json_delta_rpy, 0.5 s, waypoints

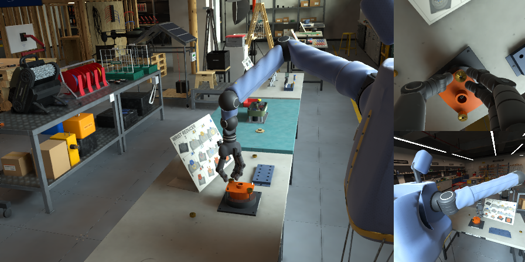R 640 -323 111, 0 0 -100, -66 -75 1, 26, tips 0 -25 177, 15 23 178, -15 23 178. Base. Camera 282 1134 871, 31 -89 -33, -95 -31 -5

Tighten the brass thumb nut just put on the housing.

{"arm": {"position": {"x": -2.3, "y": 0.6, "z": -1.7}, "rotation": {"roll": 0.2, "pitch": 0.1, "yaw": 52.5}, "thumb": {"thumb_x": 0.0, "thumb_y": 0.5, "thumb_z": -0.1}, "index": {"index_x": 0.0, "index_y": -0.4, "index_z": 0.1}, "middle": {"middle_x": 0.0, "middle_y": 0.2, "middle_z": 0.1}}}
